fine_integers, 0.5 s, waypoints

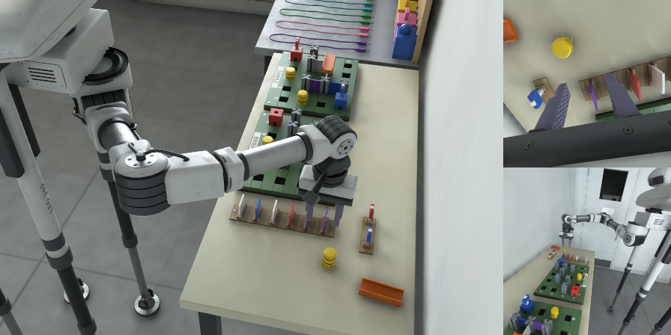R 740 -72 922, 0 0 -100, -100 8 0, 48. Base. Camera 760 -872 1807, -16 71 -69, 98 22 0
74009,-7192,92211,21264,-23049,2,4817,0,0,0

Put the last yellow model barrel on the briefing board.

76570,-11810,89434,21140,-23224,84,4817,14,-1,-1
